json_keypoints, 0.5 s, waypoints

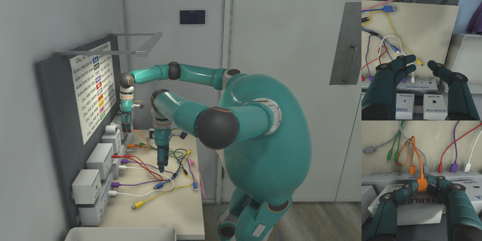R 555 -155 149, 4 4 -100, -1 100 4, 14, tips 0 -14 145, 12 17 146, -12 17 147. L 361 238 183, 4 0 -100, 1 100 0, 23, tips 0 20 145, 12 -20 146, -12 -19 147. Base. Camera 284 1058 682, 1 -93 -38, -100 -1 -1
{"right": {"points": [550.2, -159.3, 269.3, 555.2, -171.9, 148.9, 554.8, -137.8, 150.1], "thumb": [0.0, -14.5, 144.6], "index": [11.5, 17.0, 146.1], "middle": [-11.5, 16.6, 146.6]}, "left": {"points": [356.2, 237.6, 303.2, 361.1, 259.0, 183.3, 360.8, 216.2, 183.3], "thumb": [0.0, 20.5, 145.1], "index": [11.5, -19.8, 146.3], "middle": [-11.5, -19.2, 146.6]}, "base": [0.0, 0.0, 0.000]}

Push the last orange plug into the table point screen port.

{"right": {"points": [546.4, -159.4, 269.2, 552.8, -165.1, 149.1, 552.7, -144.9, 149.8], "thumb": [0.0, 15.4, 127.2], "index": [11.5, -7.6, 135.1], "middle": [-11.5, -8.8, 134.7]}, "left": {"points": [358.7, 237.4, 302.3, 363.3, 259.0, 182.4, 363.0, 215.9, 182.4], "thumb": [0.0, 20.6, 145.1], "index": [11.5, -20.0, 146.3], "middle": [-11.5, -19.3, 146.6]}, "base": [0.5, 0.0, 0.000]}
